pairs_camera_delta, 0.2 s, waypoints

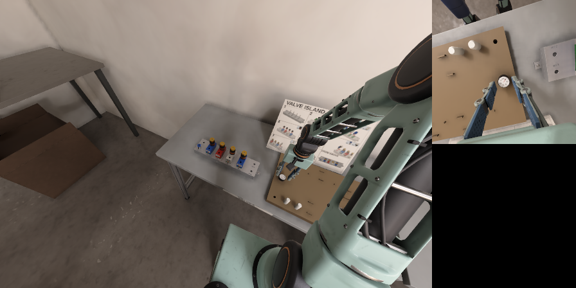R 338 149 711, 0 64 77, -88 -37 31, 43. Base. Head 24 50. Camera 695, 0 -64 -77

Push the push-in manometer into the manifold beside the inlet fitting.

position x=+0 y=+15 z=+17 rotation rx=+0.1 ry=+0.0 rz=+0.0 | base forward=+0 left=+0 turn_left=+0.0
